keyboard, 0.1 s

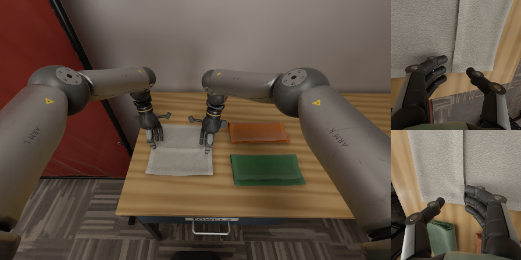R 50 618 447, -14 94 -31, 1 32 95, 41, tips 0 -32 145, 23 26 147, 0 27 147, -23 26 147. L -179 618 470, 13 94 -32, -2 -32 -95, 40, tips 0 30 145, 23 -25 147, 0 -27 146, -23 -26 147. Base. Head 0 49. Camera 1445, 0 75 66, 100 0 0

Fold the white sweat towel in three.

R> r1 w6 i1 e1 l1 x4 L> d1 r1 w5 i2 j1 x2 thumb 0 -1 0
